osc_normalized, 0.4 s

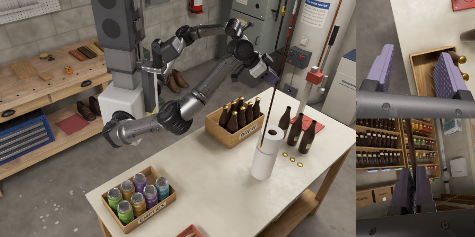R 646 -83 688, 75 18 -64, -24 97 0, 7. L 480 575 471, 47 35 -81, 61 -79 0, 54. Base. Camera 611 -1050 1264, -25 72 -65, 95 32 -1

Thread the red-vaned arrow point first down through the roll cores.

[0.000, 0.000, 0.000, 0.000, 0.000, 0.000, 1.00, 0.000, 0.000, 0.000, 0.000, 0.000, 0.000, -0.14, 0.227, -0.140, 0.280]
